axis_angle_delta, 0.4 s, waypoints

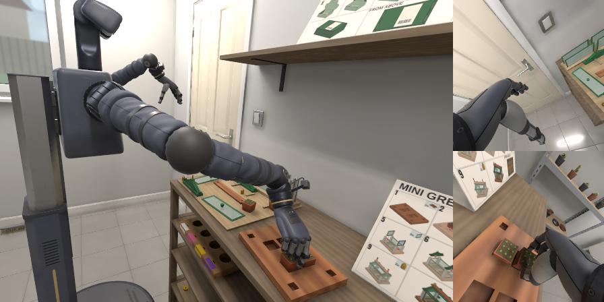R 416 -640 54, 0 0 -100, -23 -97 0, 24, tips 14 20 124, 15 72 125, 6 45 63, -10 42 56, -22 42 51. L 456 259 388, 0 0 -100, -100 0 0, 96, tips 15 12 123, 21 -106 124, 4 -106 125, -13 -107 122, -28 -104 102. Base. Camera -79 -930 484, 60 75 -26, 79 -61 8

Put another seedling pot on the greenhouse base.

right position: 0.1 0.0 -0.8; rotation: -0.48 0.61 -0.63 0.8; gripper: 0.9; thumb: 0.1 1.5 -0.3; index: 0.2 -1.5 -0.3; middle: 0.0 0.0 0.0; ring: -0.1 0.0 0.1; little: 0.0 0.0 0.0
left position: 0.0 0.0 0.0
base: 0.0 0.0 0.0
